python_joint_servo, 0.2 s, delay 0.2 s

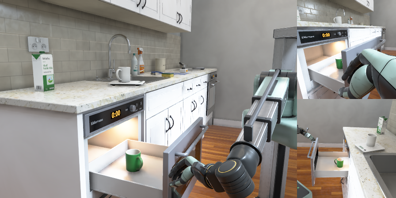R joints -35 75 119 119 -61 -108 160, 618 149 197, 50 -53 -69, -45 -84 32, 17, tips 15 30 125, 21 62 125, 4 63 125, -12 63 122. Torso joints 466. Camera 930 775 579, -34 -93 -17, -94 34 0
arm.servo_j([-0.605, 1.301, 0.119, 0.119, -1.070, -1.885, 2.785])
arm.gripper.move(0.017)
arm.move_thumb(0.015, 0.030, 0.125)
arm.move_index(0.021, 0.062, 0.125)
arm.move_middle(0.004, 0.063, 0.125)
arm.move_ring(-0.012, 0.063, 0.122)
torso.move(0.466)

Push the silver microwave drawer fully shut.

arm.servo_j([-0.588, 1.133, 0.113, 0.113, -1.098, -1.914, 2.826])
arm.gripper.move(0.002)
arm.move_thumb(0.015, 0.038, 0.125)
arm.move_index(0.021, 0.053, 0.126)
arm.move_middle(0.004, 0.055, 0.126)
arm.move_ring(-0.012, 0.054, 0.122)
